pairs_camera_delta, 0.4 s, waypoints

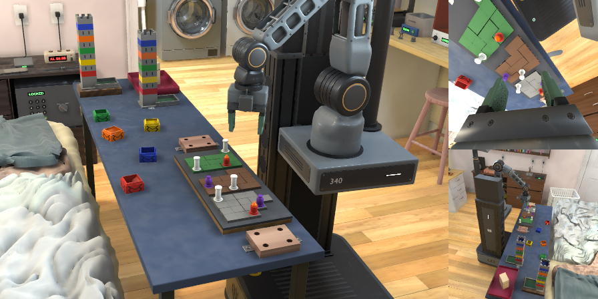R 56 -59 1412, -4 91 42, 99 10 -13, 62. Base. Camera 707, 3 -91 -42

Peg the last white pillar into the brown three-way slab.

position x=+2 y=-1 z=+3 rotation rx=+0.1 ry=+0.1 rz=-0.2 grip=+32
